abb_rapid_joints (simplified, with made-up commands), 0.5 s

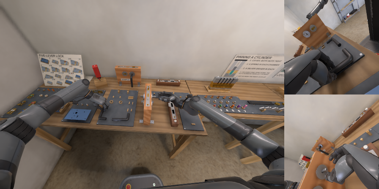R joints 11 60 -27 102 135 -19 22, 585 -171 121, 13 99 -3, 96 -13 -26, 39, tips 17 19 123, 26 74 124, 6 74 124, -13 40 67. L joints 48 53 -51 69 110 -76 -85, 587 262 16, 0 -1 -100, 14 99 -1, 13, tips 16 -33 123, 25 -61 125, 6 -62 124, -13 -40 61. Torso joints 705. Base. Camera 131 -6 613, 70 -5 -71, -7 -100 0
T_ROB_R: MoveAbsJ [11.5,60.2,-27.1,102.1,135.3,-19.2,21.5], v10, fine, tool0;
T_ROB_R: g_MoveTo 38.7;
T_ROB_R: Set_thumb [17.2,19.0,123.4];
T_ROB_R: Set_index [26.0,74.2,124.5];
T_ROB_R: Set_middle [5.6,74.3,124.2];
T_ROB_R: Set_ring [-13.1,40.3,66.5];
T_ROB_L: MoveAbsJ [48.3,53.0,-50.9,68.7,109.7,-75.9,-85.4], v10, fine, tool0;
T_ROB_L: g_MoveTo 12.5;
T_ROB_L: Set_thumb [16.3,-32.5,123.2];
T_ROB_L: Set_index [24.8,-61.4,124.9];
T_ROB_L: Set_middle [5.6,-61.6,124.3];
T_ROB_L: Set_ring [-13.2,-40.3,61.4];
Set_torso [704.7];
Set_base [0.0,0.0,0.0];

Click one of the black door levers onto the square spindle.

T_ROB_R: MoveAbsJ [9.4,60.1,-25.5,106.5,136.1,-12.2,22.4], v40, fine, tool0;
T_ROB_R: g_MoveTo 32.2;
T_ROB_R: Set_thumb [17.2,24.5,123.4];
T_ROB_R: Set_index [25.9,71.0,124.4];
T_ROB_R: Set_middle [5.6,71.1,124.2];
T_ROB_R: Set_ring [-13.5,40.2,66.6];
T_ROB_L: MoveAbsJ [49.0,55.5,-49.3,72.6,110.6,-77.1,-82.0], v50, fine, tool0;
T_ROB_L: g_MoveTo 0.0;
T_ROB_L: Set_thumb [21.8,-68.9,105.6];
T_ROB_L: Set_index [22.8,-41.5,116.0];
T_ROB_L: Set_middle [5.6,-43.8,115.6];
T_ROB_L: Set_ring [-13.3,-41.4,57.5];
